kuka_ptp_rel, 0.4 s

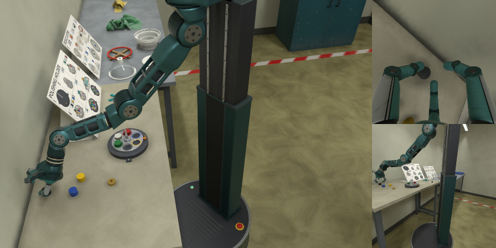R joints 21 39 45 26 -56 70, 666 -230 56, 38 -48 -79, -43 -85 31, 48, tips 0 -33 152, 28 16 152, -28 16 153. Torso joints 779. Base. Camera 761 757 1018, -50 -57 -65, -73 68 -4

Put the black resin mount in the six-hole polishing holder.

PTP_REL {A1 0.03, A2 1.81, A3 -7.76, A4 2.07, A5 5.27, A6 -3.46}
GRIP(50.4)
